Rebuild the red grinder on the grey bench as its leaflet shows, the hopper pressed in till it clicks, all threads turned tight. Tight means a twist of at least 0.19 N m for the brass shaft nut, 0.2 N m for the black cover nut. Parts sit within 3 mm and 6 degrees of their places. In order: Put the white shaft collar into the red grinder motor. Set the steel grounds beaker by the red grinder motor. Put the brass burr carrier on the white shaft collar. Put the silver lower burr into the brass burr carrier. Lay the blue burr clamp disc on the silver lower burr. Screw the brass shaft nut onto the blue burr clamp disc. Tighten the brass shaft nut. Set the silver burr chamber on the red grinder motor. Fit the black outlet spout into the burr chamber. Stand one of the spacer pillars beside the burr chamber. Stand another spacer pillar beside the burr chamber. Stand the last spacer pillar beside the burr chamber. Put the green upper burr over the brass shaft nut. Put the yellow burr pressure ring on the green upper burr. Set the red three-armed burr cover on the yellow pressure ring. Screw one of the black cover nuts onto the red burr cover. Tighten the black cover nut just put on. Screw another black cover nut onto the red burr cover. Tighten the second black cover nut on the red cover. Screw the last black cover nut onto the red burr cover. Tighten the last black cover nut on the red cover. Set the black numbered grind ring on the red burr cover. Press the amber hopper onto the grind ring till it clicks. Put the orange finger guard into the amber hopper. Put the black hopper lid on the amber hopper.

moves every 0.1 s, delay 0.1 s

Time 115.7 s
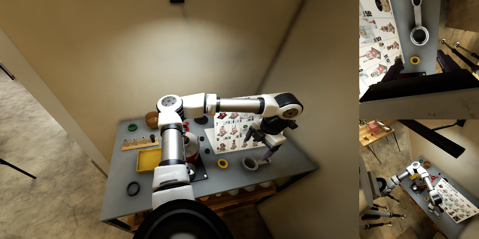C543 R589622326499600500528500404091e501574336 E504544

R508542499500506499500
R504534499
R501524499500501500500
R500514500
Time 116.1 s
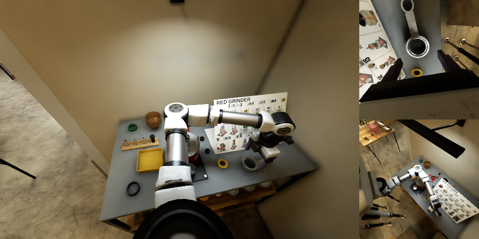C543 R592637326500600500521500402091e502580336 E504544

R500507500
hold
hold
R500500500
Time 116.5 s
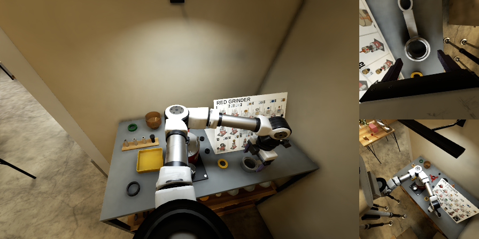C543 R592641326500600500521500402091e502582336 E504544

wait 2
R502504501
R504510502
R505518503
R504522503
